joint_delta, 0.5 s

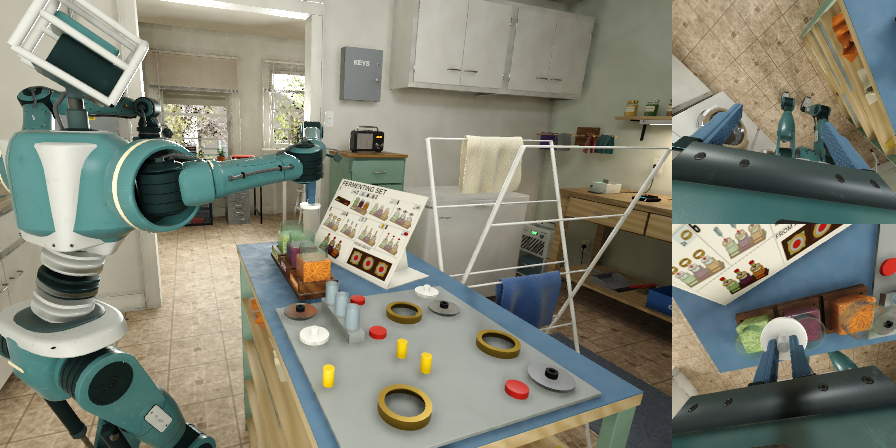R joints 98 30 -83 63 -89 103 -107, 581 -224 234, -1 0 -100, -65 -76 0, 16. L joints 144 53 -121 120 -57 88 -122, 352 221 288, 0 0 -100, 0 -100 0, 110. Torso joints 424. Base. Camera -434 -868 469, 85 46 -25, 48 -88 3

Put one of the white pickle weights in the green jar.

R465358485380478447517484 B500500500
